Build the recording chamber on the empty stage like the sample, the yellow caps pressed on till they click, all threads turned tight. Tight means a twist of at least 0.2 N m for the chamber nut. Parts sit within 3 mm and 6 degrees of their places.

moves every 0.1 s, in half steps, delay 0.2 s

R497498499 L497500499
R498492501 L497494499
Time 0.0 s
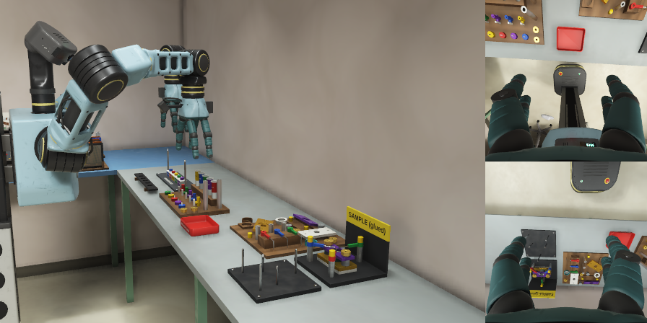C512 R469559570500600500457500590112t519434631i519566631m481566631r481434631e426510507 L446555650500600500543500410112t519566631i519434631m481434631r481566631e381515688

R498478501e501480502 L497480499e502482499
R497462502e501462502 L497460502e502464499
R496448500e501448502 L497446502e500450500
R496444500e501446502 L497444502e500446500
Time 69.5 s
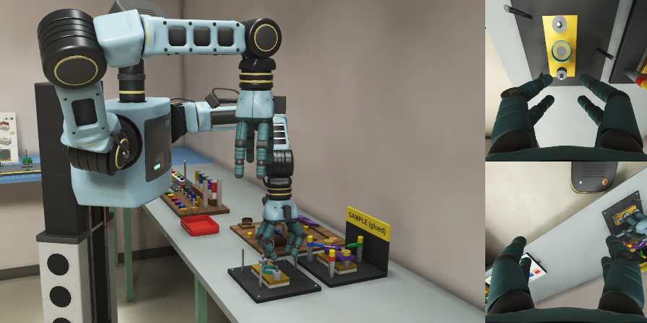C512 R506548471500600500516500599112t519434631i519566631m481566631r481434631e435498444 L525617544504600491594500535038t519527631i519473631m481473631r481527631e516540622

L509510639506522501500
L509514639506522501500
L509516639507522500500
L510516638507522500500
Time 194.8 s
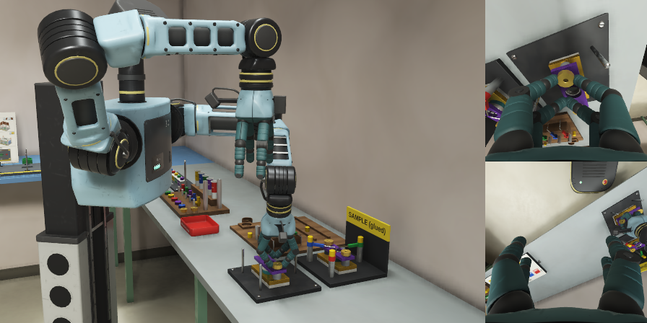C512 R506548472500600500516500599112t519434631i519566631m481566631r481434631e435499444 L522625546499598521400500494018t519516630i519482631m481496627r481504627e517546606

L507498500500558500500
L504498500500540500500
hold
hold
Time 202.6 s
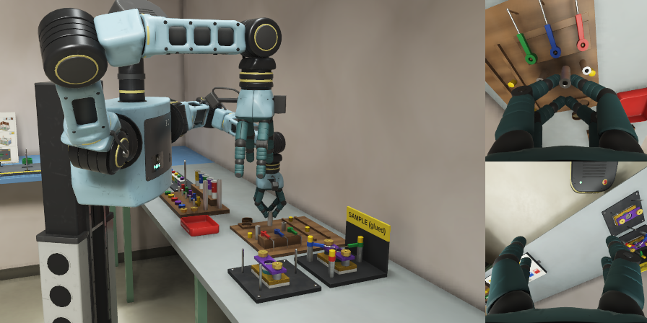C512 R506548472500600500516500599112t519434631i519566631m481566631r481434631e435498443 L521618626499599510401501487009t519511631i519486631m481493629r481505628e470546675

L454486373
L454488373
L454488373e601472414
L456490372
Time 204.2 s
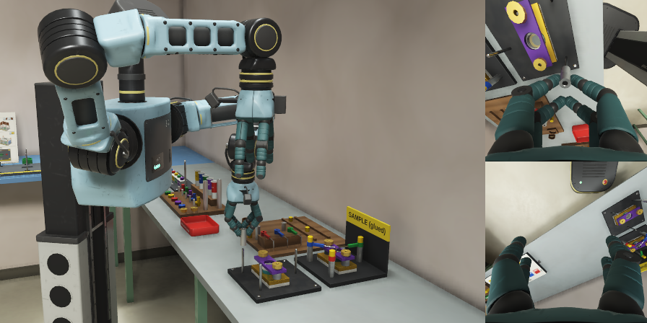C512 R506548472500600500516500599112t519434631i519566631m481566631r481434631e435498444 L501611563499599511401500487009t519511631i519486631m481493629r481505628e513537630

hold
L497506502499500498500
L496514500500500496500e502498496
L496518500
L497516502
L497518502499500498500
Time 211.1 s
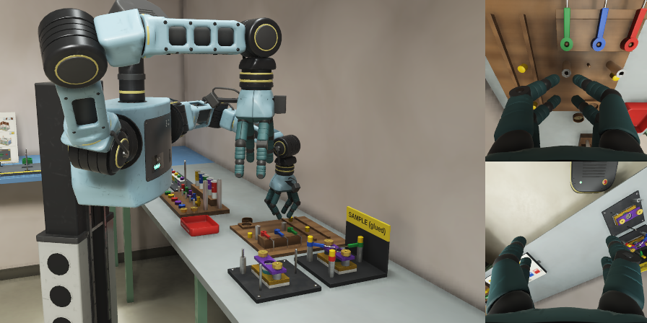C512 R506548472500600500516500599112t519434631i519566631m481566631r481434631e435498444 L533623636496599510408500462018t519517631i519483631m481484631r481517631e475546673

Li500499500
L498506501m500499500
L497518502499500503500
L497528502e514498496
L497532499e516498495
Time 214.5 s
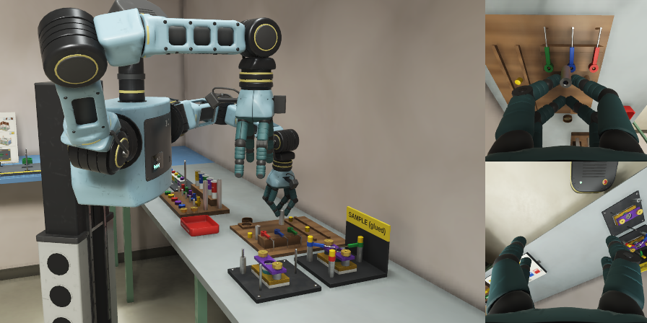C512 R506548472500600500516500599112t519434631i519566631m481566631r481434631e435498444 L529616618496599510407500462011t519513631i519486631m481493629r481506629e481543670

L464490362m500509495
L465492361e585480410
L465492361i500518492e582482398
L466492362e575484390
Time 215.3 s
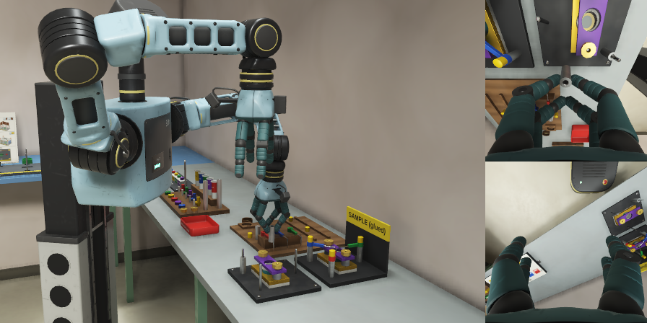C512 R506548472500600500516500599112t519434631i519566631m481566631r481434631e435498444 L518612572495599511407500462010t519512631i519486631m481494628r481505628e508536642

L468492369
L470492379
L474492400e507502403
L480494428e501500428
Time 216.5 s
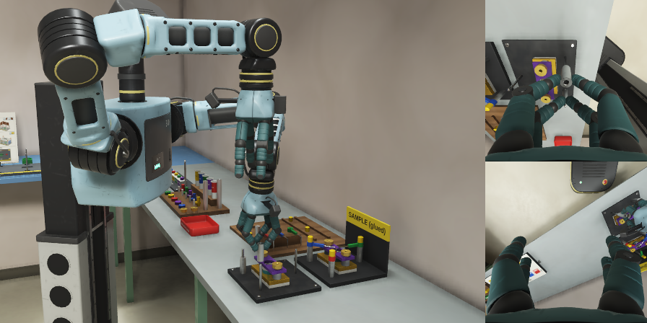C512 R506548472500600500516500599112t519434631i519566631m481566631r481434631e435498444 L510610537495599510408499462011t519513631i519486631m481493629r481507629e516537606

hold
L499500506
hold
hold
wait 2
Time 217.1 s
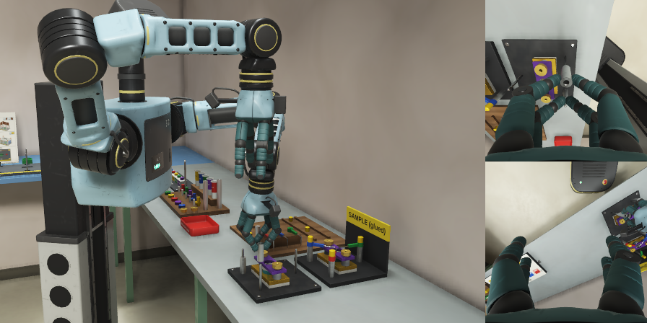C512 R506548472500600500516500599112t519434631i519566631m481566631r481434631e435498444 L510611538495599509408499462011t519514631i519486631m481493629r481507629e516537606

hold
L498498501
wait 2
L499506503498500501500
L499514503497500502500
L499518503
L499516503
L499518503
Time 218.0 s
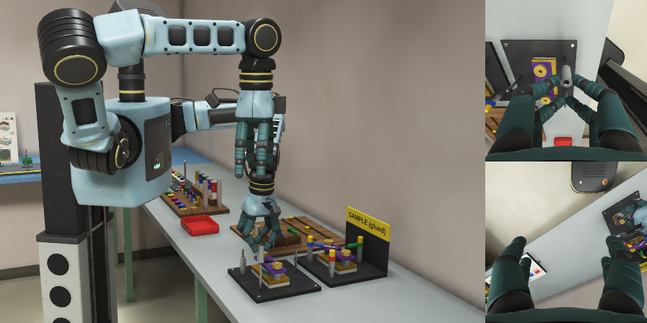C512 R506548472500600500516500599112t519434631i519566631m481566631r481434631e435498444 L510612537494599509408498462011t519514631i519486631m481493629r481507629e516537607

L498522501
L497534502
L497542502
L499550503
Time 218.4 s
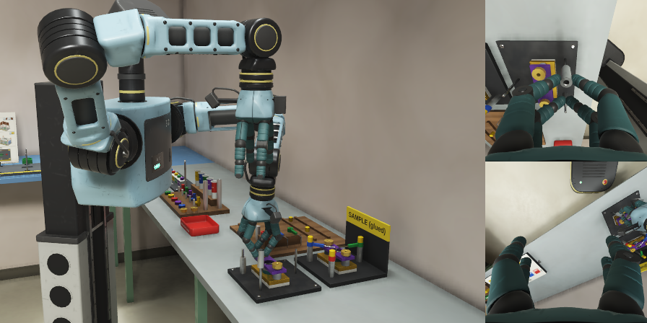C512 R506548472500600500516500599112t519434631i519566631m481566631r481434631e435498444 L510615537494599508408498462011t519514631i519486631m481493629r481507629e516539607

L499550503
L499550503
L497546502t500494498m500502499r500498499
L498536501r500499499
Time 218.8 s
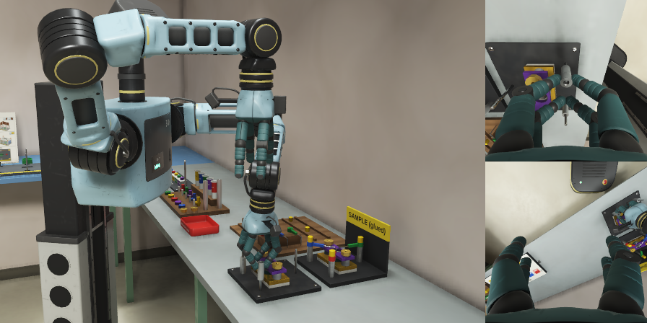C512 R506548472500600500516500599112t519434631i519566631m481566631r481434631e435498444 L510624538494599508408498462011t519513631i519486631m481493629r481507629e517543605

L498526501
hold
hold
hold
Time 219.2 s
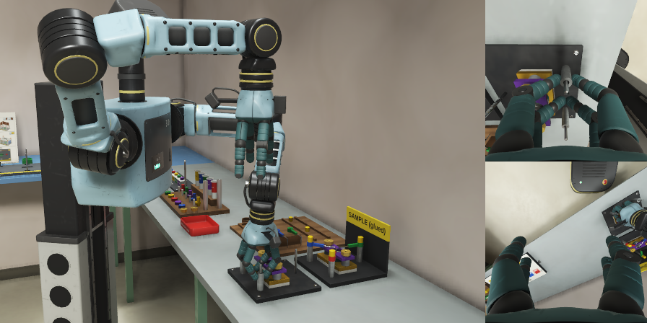C512 R506548472500600500516500599112t519434631i519566631m481566631r481434631e435498444 L510630537494599508408498462011t519513631i519486631m481493629r481507629e517547604

hold
Lt500497499i500505499m500501500r500499500
Lt500501500i500499500m500499500r500499500
Lt500502500i500498500m500498500r500502500
Lt500504500i500496500m500496500r500504500
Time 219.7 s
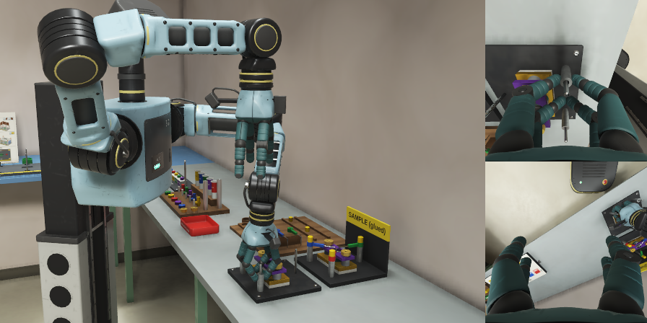C512 R506548472500600500516500599112t519434631i519566631m481566631r481434631e435498444 L510630537494600508408498462012t519513631i519486632m481493629r481507629e516547604

hold
Li500497500
hold
Li500497500
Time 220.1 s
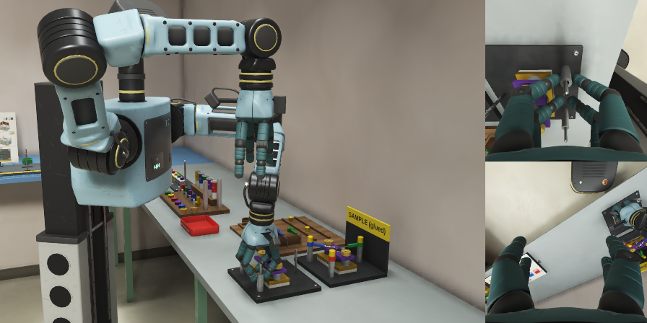C512 R506548472500600500516500599112t519434631i519566631m481566631r481434631e435498444 L510630537494600508408498462017t519517632i519484631m481489629r481510629e516547604

L499490503
L498472504i500496500
L499448510i500498500m500499500r500501500
L500424522t500499500i500501500m500497501r500503501
L499418543m500496502r500504502
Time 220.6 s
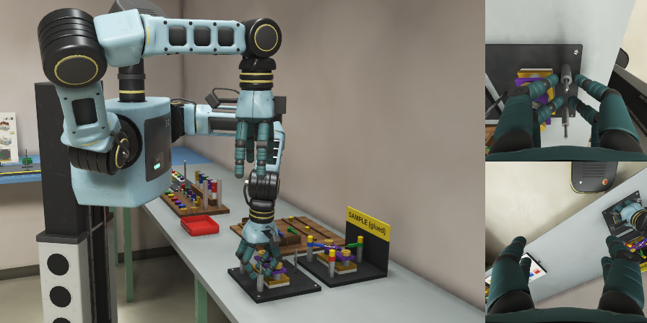C512 R506548472500600500516500599112t519434631i519566631m481566631r481434631e435498444 L510628538494600508408498462020t519518632i519481631m481489629r481511629e517546605

L500424574i500502500r500504502
L500448600m500497501r500503501e489460597
L501474620i500501500
L501498630503500501500r500502500
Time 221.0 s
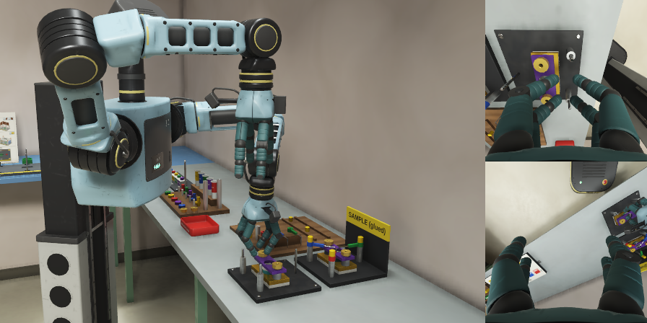C512 R506548471500600500516500599112t519434631i519566631m481566631r481434631e435498444 L510615545495600508408498462018t519517631i519482631m481485631r481514631e516540613

L499510636
L499516636
L499518636
L499520636
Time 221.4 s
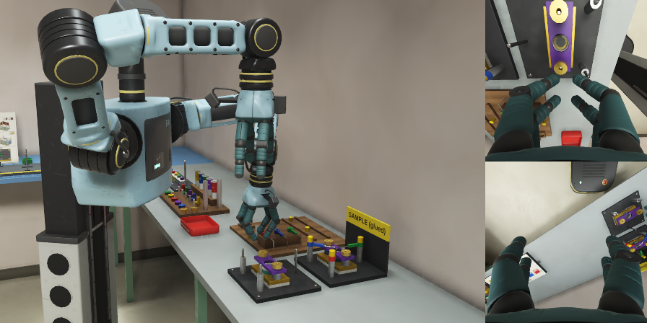C512 R506548472500600500516500599112t519434631i519566631m481566631r481434631e435498443 L511614566495600508408498462017t519517631i519483631m481484631r481516631e512536632

L498520634502500499500
L498518634e406514608
L498518634
L501518635
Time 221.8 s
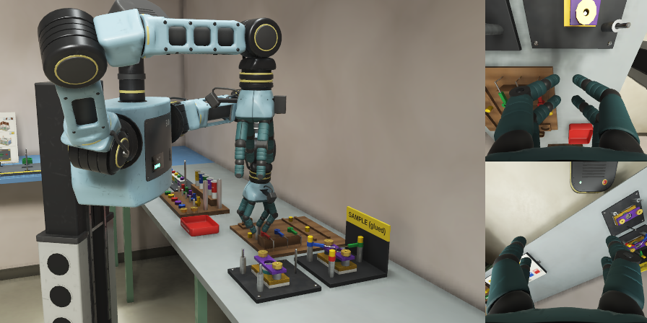C512 R506548472500600500516500599112t519434631i519566631m481566631r481434631e435498443 L511617588495600508408498462017t519517631i519483631m481484631r481517631e501539653

L500520633504502500500
L498518627
L498516615
L499514595
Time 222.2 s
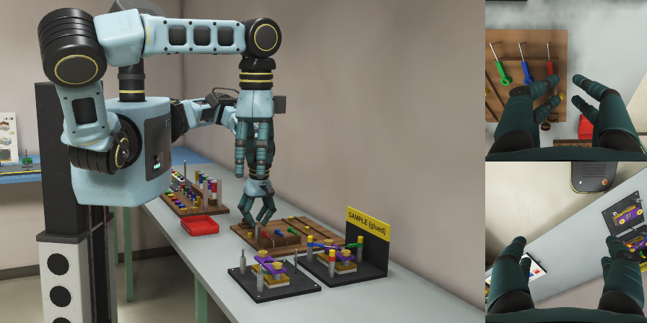C512 R506548472500600500516500599112t519434631i519566631m481566631r481434631e435498443 L511620610496600508407499462017t519517631i519483631m481484631r481517631e482543670

L498510570
L499508546
hold
hold
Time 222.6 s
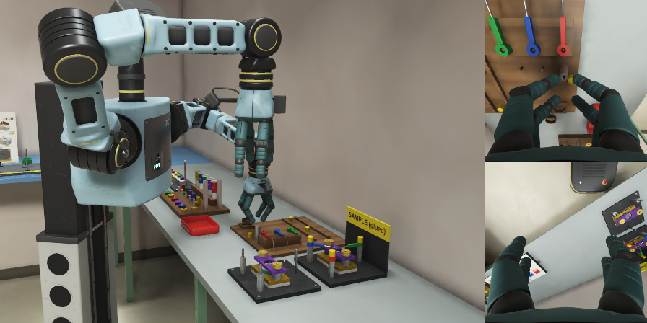C512 R506548472500600500516500599112t519434631i519566631m481566631r481434631e435498444 L511622626496600509407499463017t519517631i519483631m481484631r481517631e466547676

hold
hold
L497498499
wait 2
L499498498
hold
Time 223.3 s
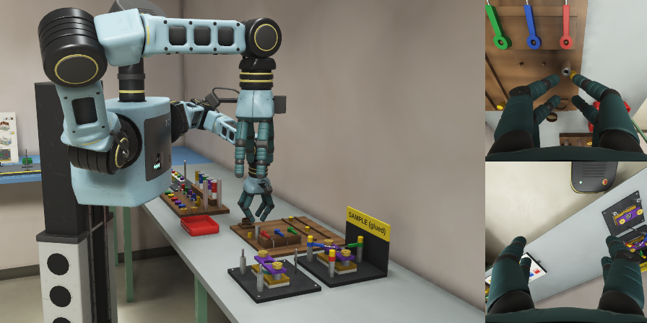C512 R506548472500600500516500599112t519434631i519566631m481566631r481434631e435498444 L511622627496599509407499463017t519517631i519483631m481484631r481517631e464548677

hold
L497498499
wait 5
Lt500503500i500497500m500497500r500503500
hold
Lm500497500
Li500499500
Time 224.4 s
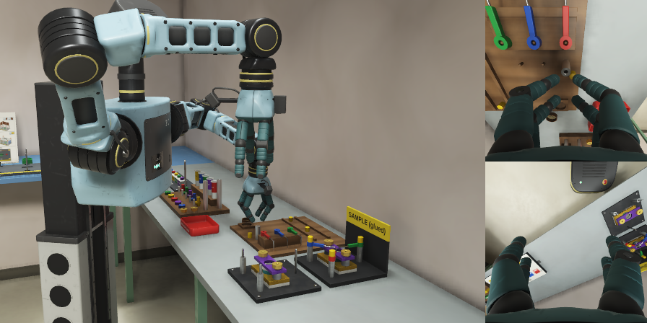C512 R506548472500600500516500599112t519434631i519566631m481566631r481434631e435498444 L511622627495599509407499463018t519517632i519483631m481484631r481517631e464548677

L499506498
L499520498499498498500
L499530498
L497534499
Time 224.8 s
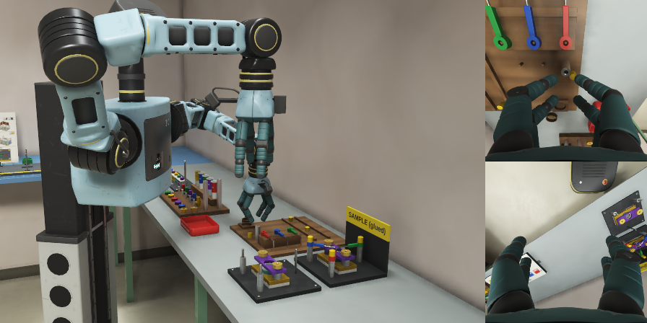C512 R506548472500600500516500599112t519434631i519566631m481566631r481434631e435498444 L511623627496599510407499463023t519520632i519480631m481481631r481520631e464548677

L497532499
L498528501
L497520499
L497512499
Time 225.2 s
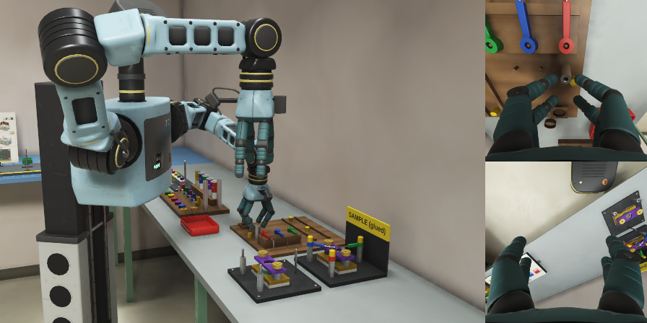C512 R506548472500600500516500599112t519434631i519566631m481566631r481434631e435498444 L511628627496600509408500462023t519520632i519480631m481481631r481520631e465548676

hold
hold
hold
Lt500494500i500505500m500505500r500495500
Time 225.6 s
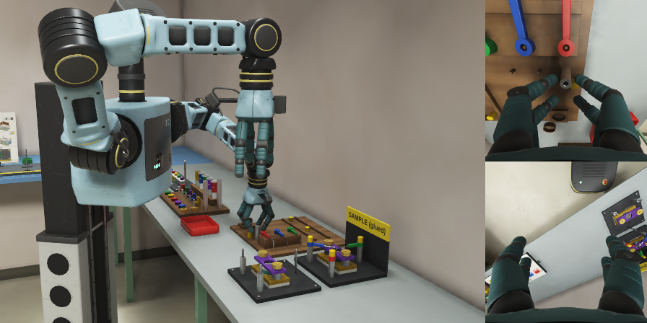C512 R506548472500600500516500599112t519434631i519566631m481566631r481434631e435498444 L511631627496600509408500462023t519520632i519480631m481481631r481520631e467548676

hold
Lt500494500i500505500
Lt500494500i500505500m500505500r500495500
Lt500499499i500501500m500505500r500495500
Lm500505500r500495500
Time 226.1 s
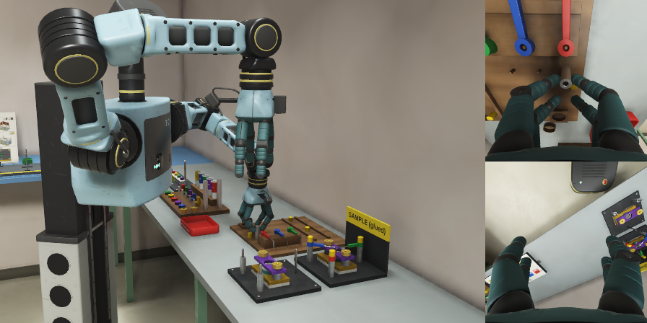C512 R506548472500600500516500599112t519434631i519566631m481566631r481434631e435498444 L511631627496600509408500462014t519514632i519484631m481485631r481515631e467548676

Lt500495498i500508497m500504498r500496498
Lt500490497i500514495m500509496r500491496
L498498501t500487495i500519492m500513493r500487493
L498490501
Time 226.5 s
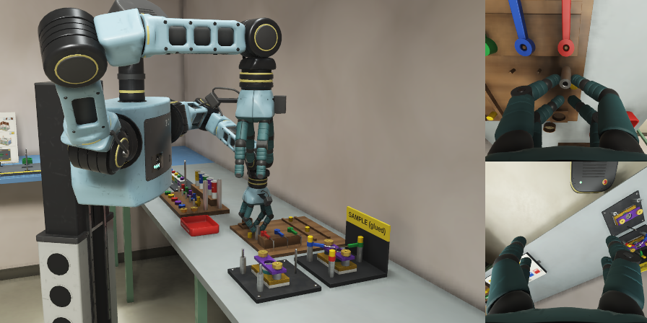C512 R506548472500600500516500599112t519434631i519566631m481566631r481434631e435498444 L511631627496600509408500462012t519513631i519485631m481490630r481510630e467548676

L500480500t500488495i500519492
L499462498m500508496r500492496
L500448493
L509432470
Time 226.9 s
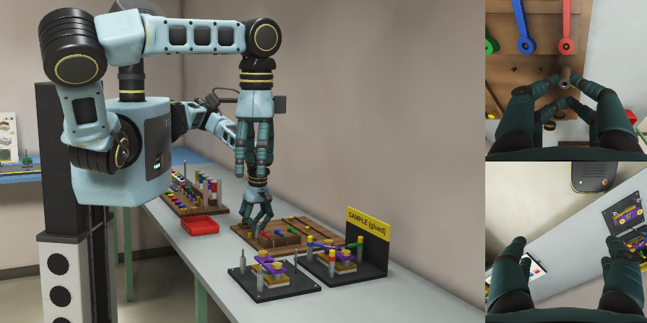C512 R506548472500600500516500599112t519434631i519566631m481566631r481434631e435498444 L511629627496600509408500462010t519512631i519485631m481494628r481506628e466548676

L518428443
L532442408
L540464384
L546478368
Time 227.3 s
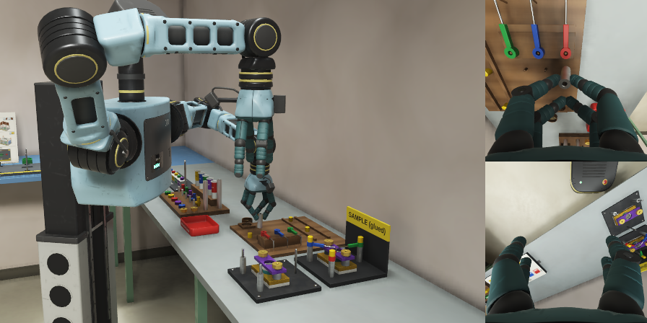C512 R506548472500600500516500599112t519434631i519566631m481566631r481434631e435498444 L513618622496600509408500462010t519511631i519485631m481494628r481506628e468547676

L546484361
L545486362
L545488362
L545488362
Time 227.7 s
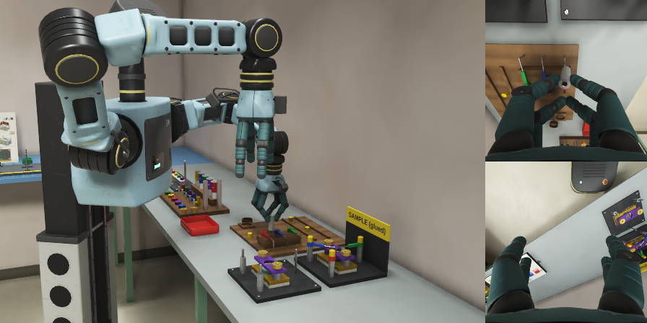C512 R506548472500600500516500599112t519434631i519566631m481566631r481434631e435498444 L521614600496599510408500462010t519511631i519485631m481494628r481506628e490541664

L545488362
L543488370
L538488385
L529490412
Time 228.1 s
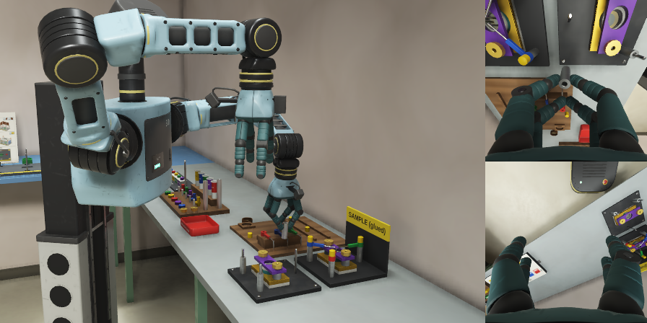C512 R506548472500600500516500599112t519434631i519566631m481566631r481434631e435498444 L529612578495599510408500462010t519511631i519485631m481494628r481506628e507539645

L520494439
L511498469
hold
hold
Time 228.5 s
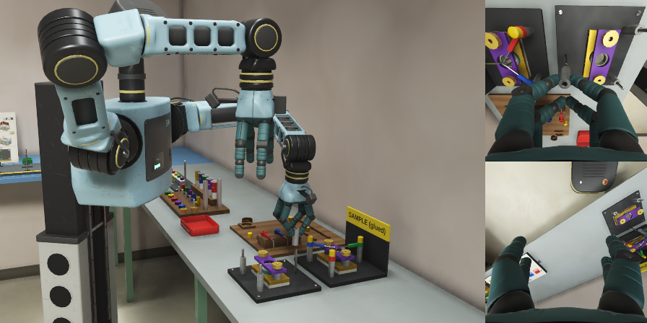C512 R506548472500600500516500599112t519434631i519566631m481566631r481434631e435498444 L534611563496599510408500462010t519511631i519485631m481494628r481506628e514539630

hold
Lt500490496i500519491
L498498501
hold
hold
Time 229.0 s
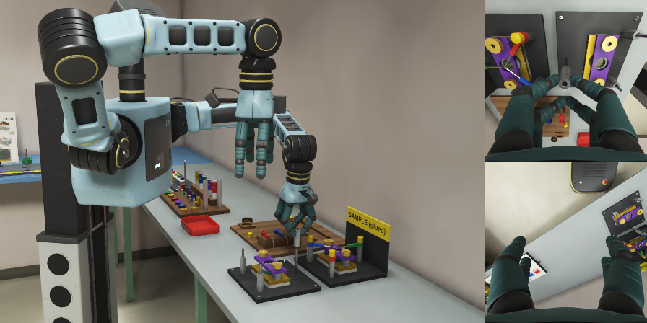C512 R506548472500600500516500599112t519434631i519566631m481566631r481434631e435498443 L534611562496600509408500462010t519511631i519485631m481494628r481506628e514540628

L499500503
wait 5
L495504503501500497500
L492510503501500494500
L492510503
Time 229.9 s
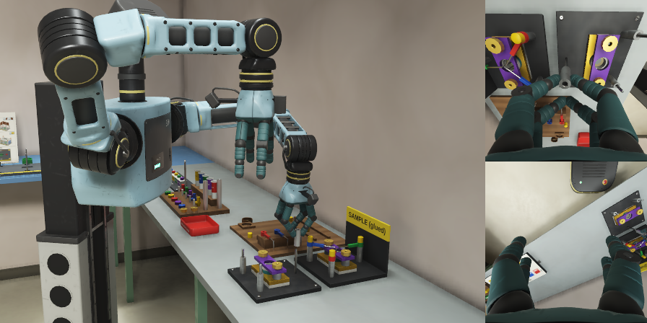C512 R506548472500600500516500599112t519434631i519566631m481566631r481434631e435498443 L535611562496600509408500462010t519512631i519486631m481494628r481506628e514540629

hold
L498502501
L498500501499500498500
hold
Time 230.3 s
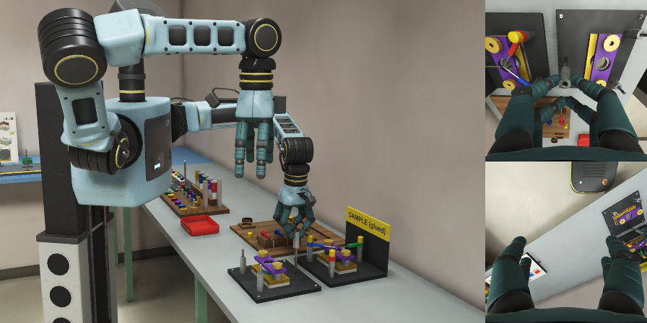C512 R506548472500600500516500599112t519434631i519566631m481566631r481434631e435498443 L534612562498600510408502462010t519512631i519486631m481494628r481506628e514540629

hold
hold
L498504501
L498508501
L498514501
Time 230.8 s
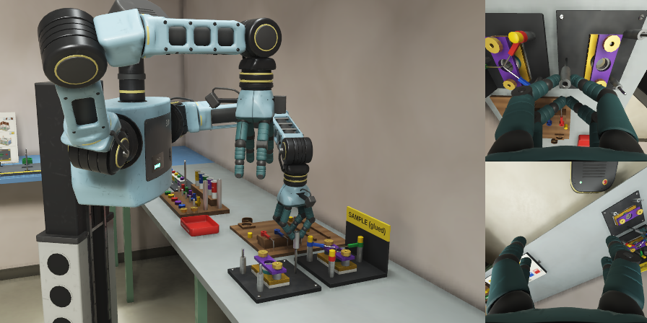C512 R506548472500600500516500599112t519434631i519566631m481566631r481434631e435498443 L534612562499600509408503462010t519512631i519486631m481494628r481506628e514540629

L499520503
L499532503
L498542501
L498550501
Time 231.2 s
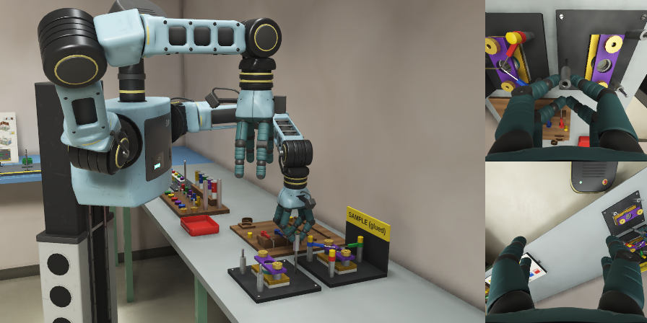C512 R506548472500600500516500599112t519434631i519566631m481566631r481434631e435498443 L534614562499600509408503462010t519512631i519486631m481494628r481506628e514541629

L498552501
L498552501
L498550501
L498540501
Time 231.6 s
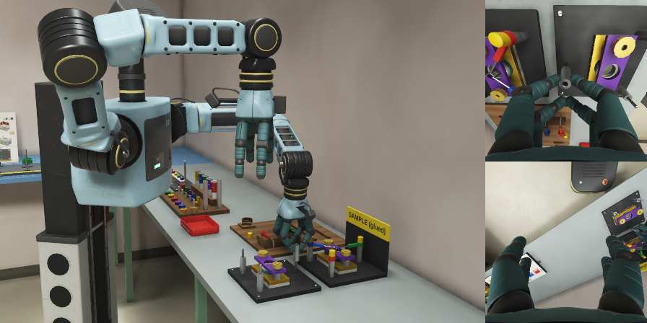C512 R506548472500600500516500599112t519434631i519566631m481566631r481434631e435498443 L534622562499600510408503462010t519512631i519486631m481494628r481506628e514545627

L498528501
hold
hold
hold
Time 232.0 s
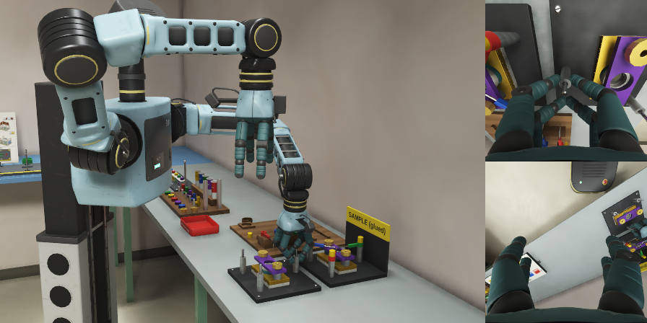C512 R506548472500600500516500599112t519434631i519566631m481566631r481434631e435498443 L534630562499600509408503462010t519512631i519486631m481494628r481506628e515548626

L498500501
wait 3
Lt500492497i501515494m500506497r500494497
Lt500497499i500505498m500502499r500498499
Lt500501500i500499500m500499500r500501500
Lt500503500i500497500m500497500r500503500
Lt500505500i500495500m500495500r500505500
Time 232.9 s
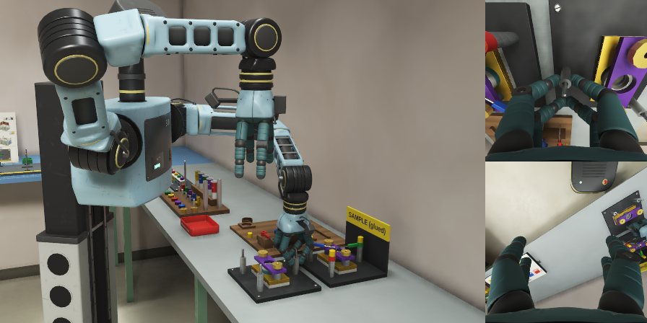C512 R506548472500600500516500599112t519434631i519566631m481566631r481434631e435498443 L534630562499600509408503462011t519512631i519485631m481494628r481506628e515548626

Lt500508500i500493500m500490502r500510502
Li500495500m500490502r500510502
Lt500504500i500499500m500491502r500509502
hold
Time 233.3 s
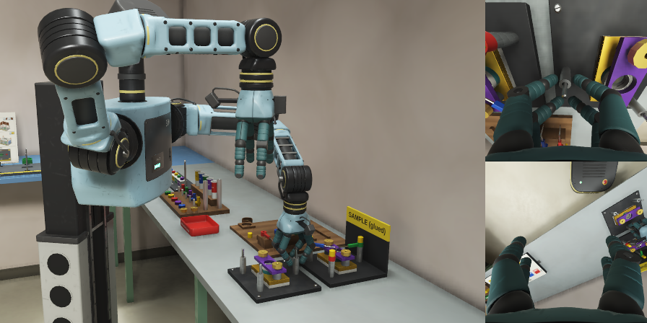C512 R506548472500600500516500599112t519434631i519566631m481566631r481434631e435498443 L534631562499600509408503462023t519518631i519480631m481487629r481513629e515549626

hold
L498496504m500498501r500502501
L498482511
L496468524
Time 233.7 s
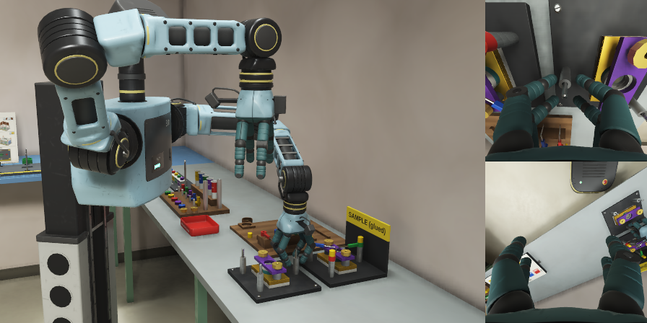C512 R506548472500600500516500599112t519434631i519566631m481566631r481434631e435498443 L534630562499600509408503462025t519521631i519479631m481481631r481519631e515549626

L491466556
L486476590501500502500
Re501500502 L483486618e459480600
L481492633
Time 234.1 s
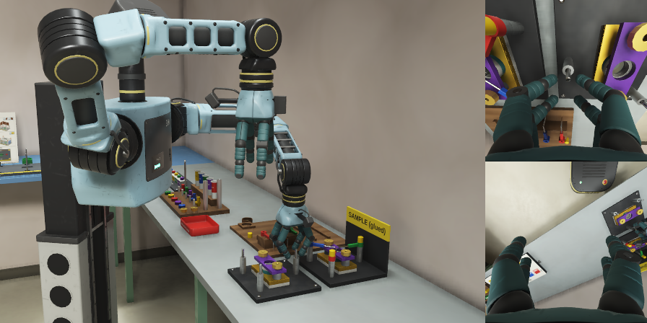C512 R506548471500600500516500599112t519434631i519566631m481566631r481434631e435498443 L533626567499600509408503462025t519521631i519480631m481480631r481521631e514546630

L480492639
L478494640502500503500
L481494641
L480494639502500503500
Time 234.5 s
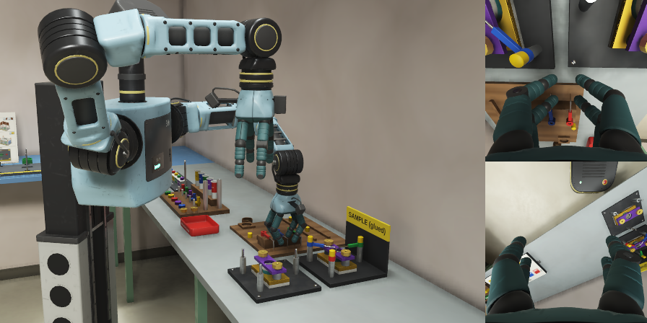C512 R506548472500600500516500599112t519434631i519566631m481566631r481434631e435498444 L531625589499600509408502462025t519521631i519480631m481480631r481521631e505544648

L481494629
L483494613502500503500
L485496588
L490496561
